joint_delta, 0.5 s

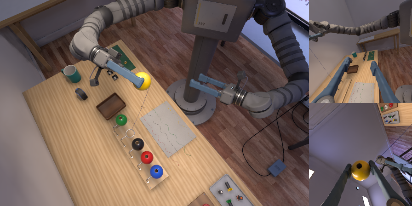R joints 88 51 -62 77 -51 64 45, 657 -174 545, 30 95 -7, -46 8 -88, 55. L joints 66 38 -54 95 -64 80 -114, 486 3 372, -30 -93 -20, -79 36 -50, 69. Camera 958 -18 1086, -41 -16 -90, -29 95 -4

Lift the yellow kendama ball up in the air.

R413524517612624398689485 L364496579529602306621491
